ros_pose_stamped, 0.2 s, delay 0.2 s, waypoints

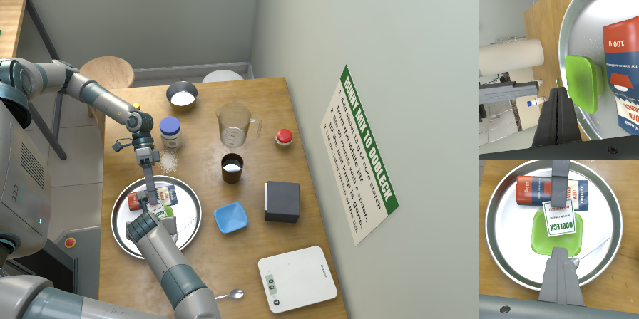R 365 -20 117, 2 37 -93, 100 -5 0, 0. L 357 73 98, 4 -91 -41, -2 41 -91, 0. Base. Camera 470 -450 1237, 14 48 -87, 98 -19 6
right_pose: {position: {x: 0.3652, y: -0.0199, z: 0.1166}, orientation: {x: -0.712, y: -0.676, z: -0.138, w: 0.131}}
right_gripper: {position: 0.0000}
left_pose: {position: {x: 0.3574, y: 0.0733, z: 0.0981}, orientation: {x: -0.018, y: 0.838, z: -0.545, w: 0.011}}
left_gripper: {position: 0.0003}
base: {forward: 0.0000, left: 0.0000, turn_left: 0.000}

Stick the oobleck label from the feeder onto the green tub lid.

right_pose: {position: {x: 0.3650, y: -0.0164, z: 0.1130}, orientation: {x: -0.718, y: -0.670, z: -0.137, w: 0.132}}
left_pose: {position: {x: 0.3578, y: 0.0674, z: 0.0877}, orientation: {x: -0.023, y: 0.838, z: -0.546, w: 0.013}}
left_gripper: {position: 0.0005}
base: {forward: 0.0001, left: 0.0000, turn_left: 0.000}
